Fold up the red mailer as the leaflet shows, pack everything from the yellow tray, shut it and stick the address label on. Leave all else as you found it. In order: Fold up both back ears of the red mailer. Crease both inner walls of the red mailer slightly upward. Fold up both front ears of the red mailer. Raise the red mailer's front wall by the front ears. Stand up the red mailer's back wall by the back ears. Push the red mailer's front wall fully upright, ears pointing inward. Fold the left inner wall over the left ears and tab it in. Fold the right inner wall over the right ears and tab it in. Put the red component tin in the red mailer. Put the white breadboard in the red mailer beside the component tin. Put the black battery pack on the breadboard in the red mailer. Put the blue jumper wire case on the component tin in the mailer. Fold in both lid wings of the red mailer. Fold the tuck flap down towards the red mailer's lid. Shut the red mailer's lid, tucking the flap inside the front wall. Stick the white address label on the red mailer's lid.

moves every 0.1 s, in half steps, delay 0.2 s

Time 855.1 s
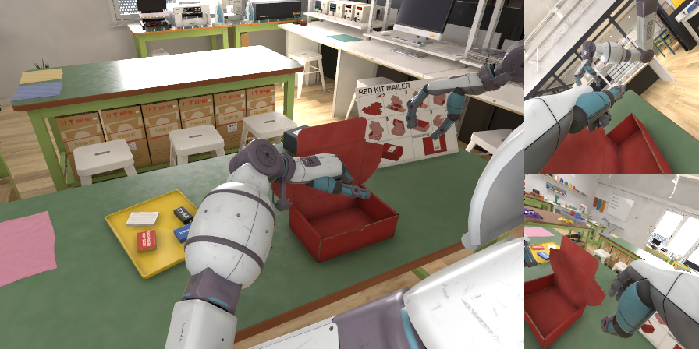C531 R606599470476597501433483572045t521525653i530591655m505591655e710620398 L540626433539586533416548473000t594401612i531443615m507439605e470622308

Lt456543502m499469505
Lt485518496i500493498m500485500
Lt490507498
L492502499499500502500t492498500i500505501m500503500
L450510491496498516500t495492501i500509501m500509500
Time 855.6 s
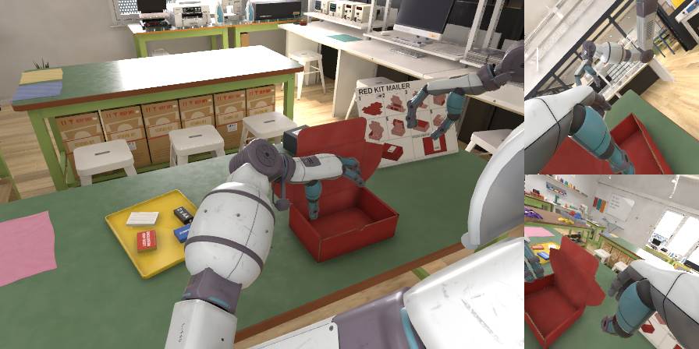C531 R606599470476597501433483572045t521525653i530591655m505591655e710620398 L540626433539586533416548473118t529511653i530371654m506374654e470622308

L402518481492496531500t498489501i500512501m500512500
L378522476491494539500t500489500i500511500m500511500
L376524477490494541500t500492500i500510500m500511500
L376524482490494541500i500510500m500511500
L377520486489494539500t500498498i500506500m500505500
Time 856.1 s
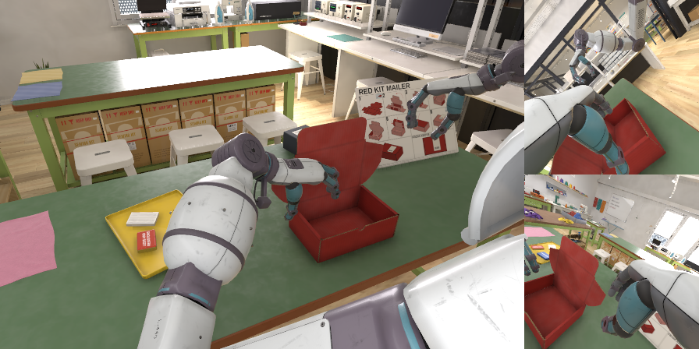C531 R606599470476597501433483572045t521525653i530591655m505591655e710620398 L522629429521593530410530469098t521502655i530384654m506384654e462614304

L375518496491496529500t500494500i500505500m500505500
L371512505495498517500t500495500i500503500e474460496
L369508517499500508500t500495500e479468505
L368506525t500496500
L368506530499502502500t500499500i500502500
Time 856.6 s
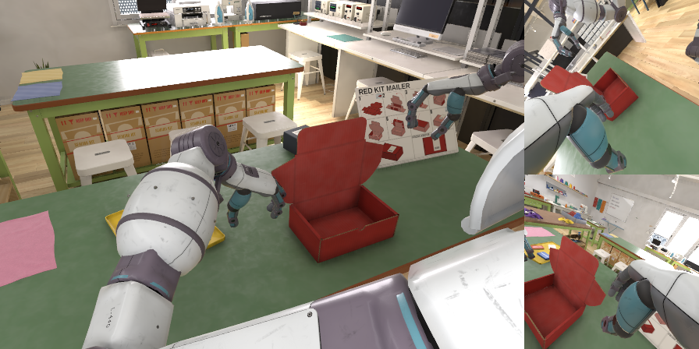C531 R606599470476597501433483572045t521525653i530591655m505591655e710620398 L488635426493597523407502464078t522494653i530395654m506395654e453602300

L370504531t500494500i500505500m500503500
L370504531t500498500i499500500m500501500
L368506530499502502500i500498500
L367504532m500499500
L370504531
